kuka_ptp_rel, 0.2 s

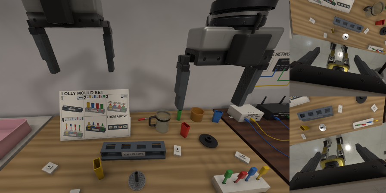R joints 145 42 -103 112 -44 98 -112, 307 -150 455, 0 0 -100, 0 -100 0, 110. L joints 151 22 -120 83 -36 97 -130, 390 106 506, 0 0 -100, 0 -100 0, 110. Torso joints 427. Base. Head -5 29. Camera 131 -8 567, 87 -8 -48, -9 -100 0

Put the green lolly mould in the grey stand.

R: PTP_REL {A1 0.07, A2 0.03, A3 0.03, A4 0.08, A5 0.05, A6 0.00, A7 0.06}
L: PTP_REL {A1 0.08, A2 0.05, A3 0.02, A4 0.11, A5 0.02, A6 -0.01, A7 0.06}
SET_base({forward 53.3, left 0.0, turn_left -0.19})
